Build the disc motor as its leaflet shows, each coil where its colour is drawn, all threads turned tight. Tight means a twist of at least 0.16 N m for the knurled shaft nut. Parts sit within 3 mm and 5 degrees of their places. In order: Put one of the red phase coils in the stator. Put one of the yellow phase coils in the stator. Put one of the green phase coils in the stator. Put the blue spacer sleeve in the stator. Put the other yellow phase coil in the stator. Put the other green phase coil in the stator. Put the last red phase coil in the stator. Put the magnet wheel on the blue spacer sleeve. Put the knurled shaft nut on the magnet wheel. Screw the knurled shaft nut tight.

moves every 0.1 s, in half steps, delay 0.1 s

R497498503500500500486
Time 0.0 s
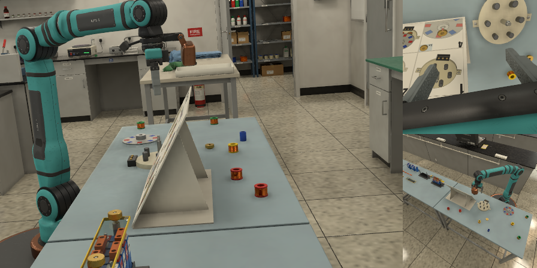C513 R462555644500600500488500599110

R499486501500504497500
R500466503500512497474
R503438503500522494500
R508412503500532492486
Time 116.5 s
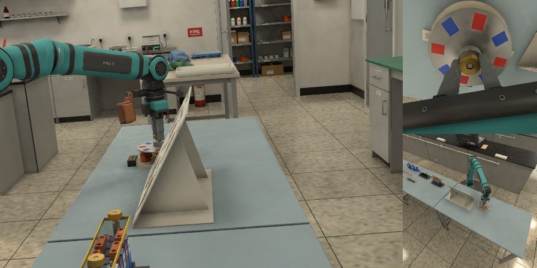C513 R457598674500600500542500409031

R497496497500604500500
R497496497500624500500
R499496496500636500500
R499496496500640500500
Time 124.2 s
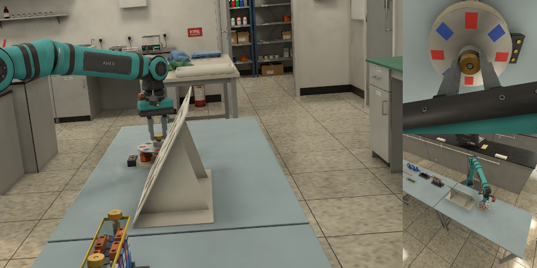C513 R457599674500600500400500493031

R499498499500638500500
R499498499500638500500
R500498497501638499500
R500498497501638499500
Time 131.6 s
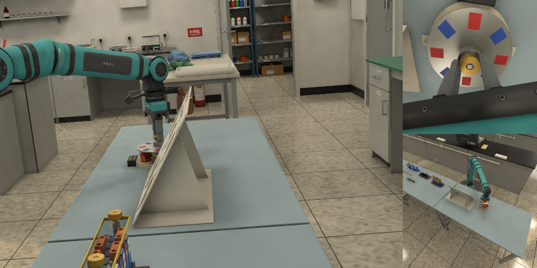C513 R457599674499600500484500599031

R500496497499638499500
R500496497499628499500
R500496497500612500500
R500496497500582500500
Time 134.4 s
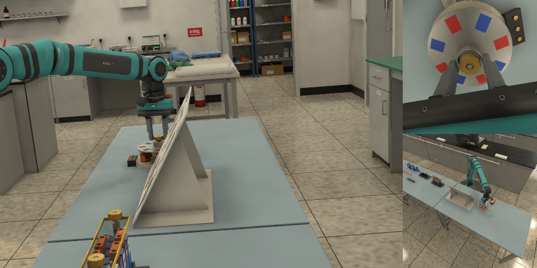C513 R457599674500600500400500499039

R499498496501356501500
R497496497500356500500
R499496499499354501500
R499496499500354500500
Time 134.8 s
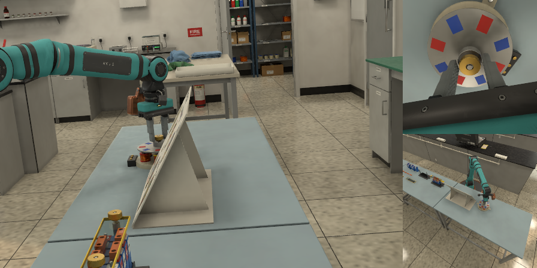C513 R457599673500600500433500426039

R499496499500356500500
R499498499500356500500
R499498499500356500500
R499498499500372500500
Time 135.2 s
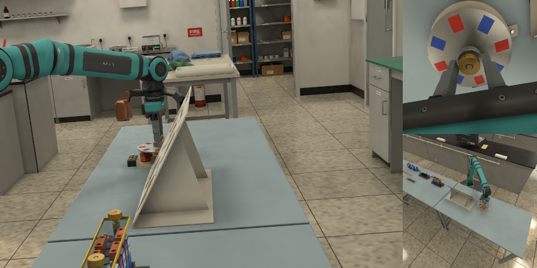C513 R457599674500600500509500400039

R499496499500400500500
R497496497499436499500
R497496497499466499500
hold
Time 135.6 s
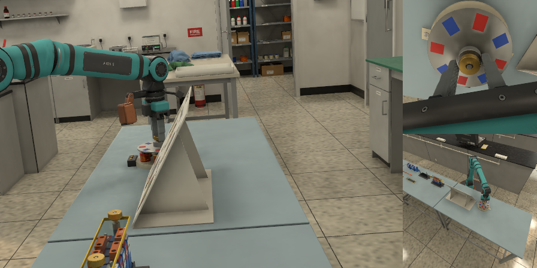C513 R457599673500600500553500415039

hold
R499498499500500500461
hold
hold
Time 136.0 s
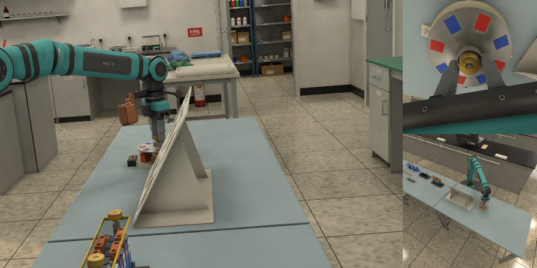C513 R457599674500600500554500416031

hold
R500498497500520500500
R500498497500554500500
R500498497500590500500
R500498497500616500500
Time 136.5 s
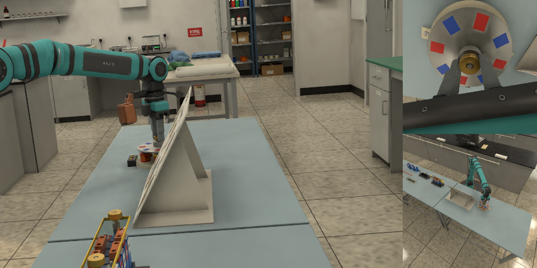C513 R457599674500600500540500408031

R500498497500630500500
R500498497500636500500
R500498497500638500500
R500498497500638500500
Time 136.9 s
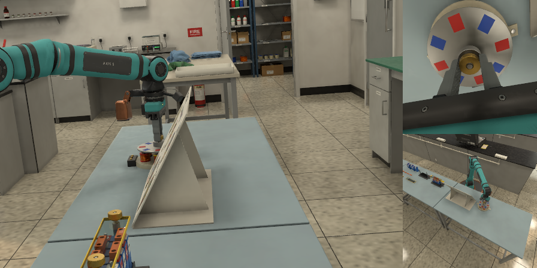C513 R457599674500600500470500405031

R500498497500638500500
R500498497500640500500
R500498497500640500500
R499498496500640500500
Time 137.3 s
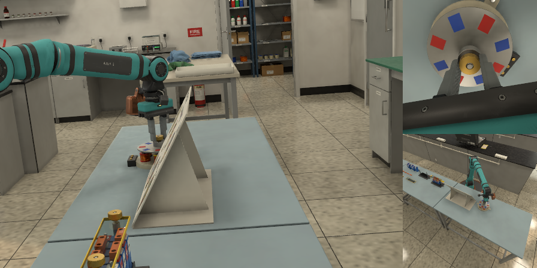C513 R457599674500600500411500454031

R499498496500638500500
R499498496500638500500
R499498496499640499500
R499498496500640500500
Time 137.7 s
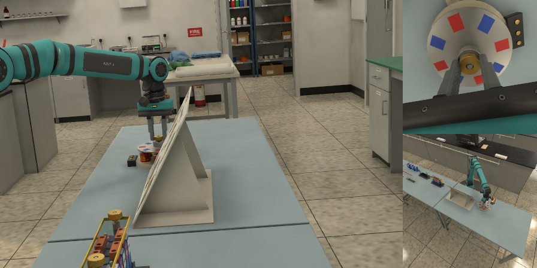C513 R457599674500600500405500530031

R499498496500640500500
R499498496500638500500
R499498496500638500500
R499498496500640500500
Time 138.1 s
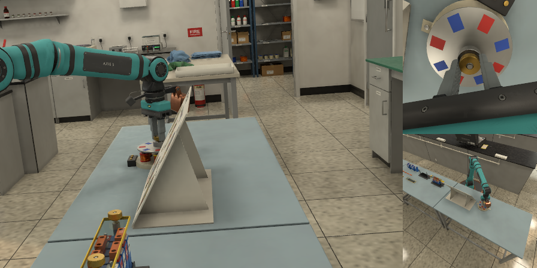C513 R457599674500600501454499589031

R500498497497634500500
R500496497499624501500
R500496497500610500500
R497496497500596500500
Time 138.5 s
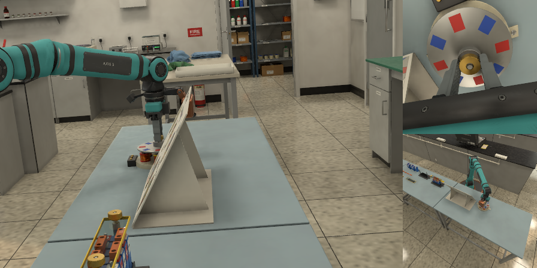C513 R457599674500600500525500597032

R497496497499582499500
R497496497500568500500
R497496497500550500500
R497498497500530500500
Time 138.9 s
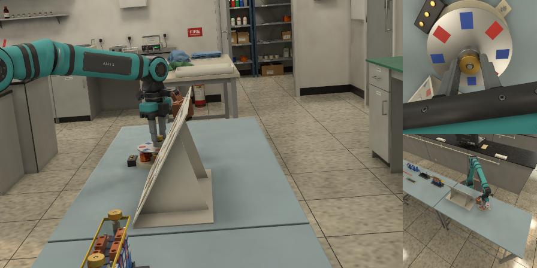C513 R457599674500600500565500576032

hold
hold
hold
hold
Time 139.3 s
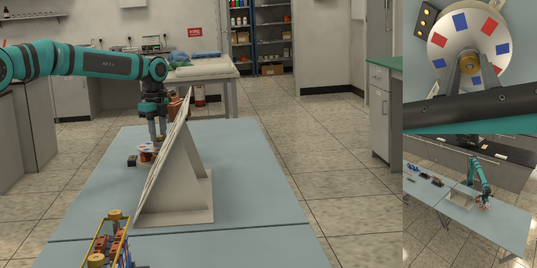C513 R457599674500600500571500570031

R499498499500500500510
R499498499500500500508
R499496499
hold
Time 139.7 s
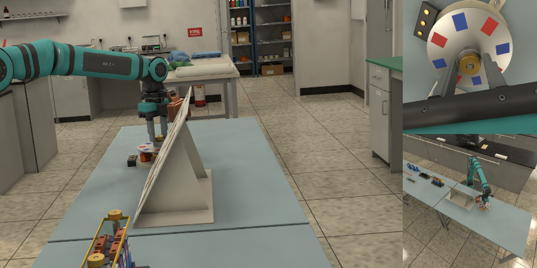C513 R457599674500600500572500570039

R497496497500484500500
R497496497500454500500
R499498499500422500500
R499498499500398500500
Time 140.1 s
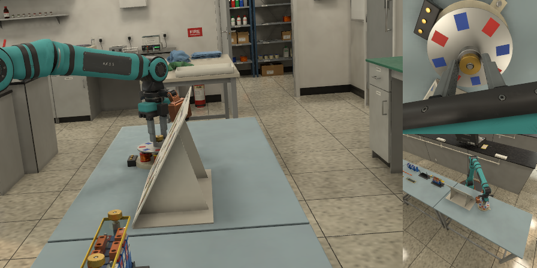C513 R457599673500600500561500579039

R500498497500384500500
R500496497500380500500
R500496497500392500500
R499496499500416500500
